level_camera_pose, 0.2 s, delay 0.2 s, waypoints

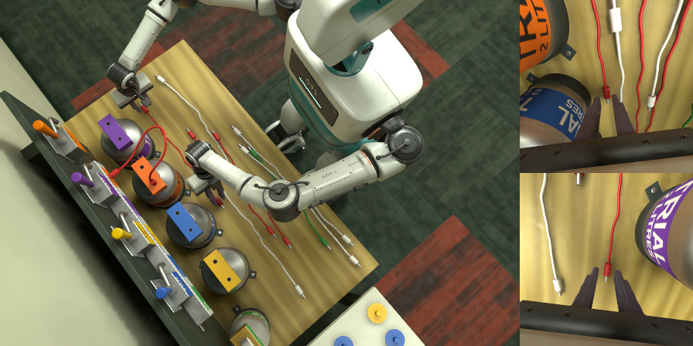R -418 1307 562, -5 100 7, -79 0 -62, 32. L -142 1303 224, 12 93 -33, 76 13 64, 23. Base. Camera 1354, 0 97 23, 100 0 0
R395827390495600507421500438032 L465826306512593467576513564023 B500500500

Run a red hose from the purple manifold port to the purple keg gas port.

R395827390494600507422500438032 L464826306511594467576514564023
